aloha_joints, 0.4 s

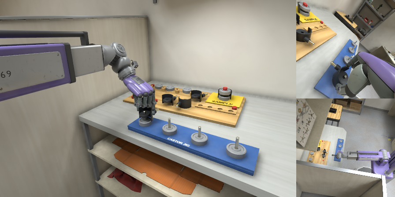R joints -7 86 98 -37 -92 99, 635 -45 75, 0 0 -100, -3 -100 0, 28, tips 16 12 122, 16 78 123, 7 33 70, -8 28 64, -17 31 57. Torso joints 598. Base. Camera 167 -401 365, 74 55 -39, 57 -82 -7
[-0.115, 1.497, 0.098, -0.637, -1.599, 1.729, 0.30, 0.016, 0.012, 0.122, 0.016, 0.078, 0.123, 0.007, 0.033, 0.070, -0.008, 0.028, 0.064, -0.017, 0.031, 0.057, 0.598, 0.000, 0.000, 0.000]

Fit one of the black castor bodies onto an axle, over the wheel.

[-0.115, 1.470, 0.099, -0.636, -1.576, 1.745, 0.31, 0.016, 0.011, 0.122, 0.016, 0.079, 0.123, 0.007, 0.033, 0.070, -0.009, 0.028, 0.064, -0.017, 0.031, 0.057, 0.598, 0.000, 0.000, 0.000]
